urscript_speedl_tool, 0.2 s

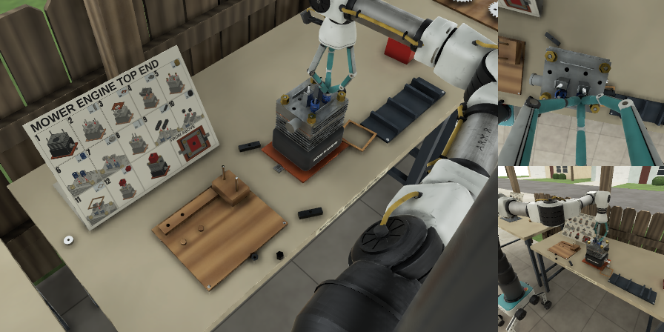R 193 793 868, 0 100 1, 90 0 43, 2, tips 0 -7 198, 7 4 198, -6 4 197. Base. Camera 1024, 0 79 62, 100 0 0

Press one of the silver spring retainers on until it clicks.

speedl(in_tool([0.003, 0.002, -0.038, 0.00, 0.00, 0.00]), a=5)
rq_move(205)
set_thumb([0.000, -0.064, 0.001])
set_index([0.052, 0.027, 0.001])
set_middle([-0.048, 0.027, 0.001])
set_base([0.000, 0.000, 0.00])
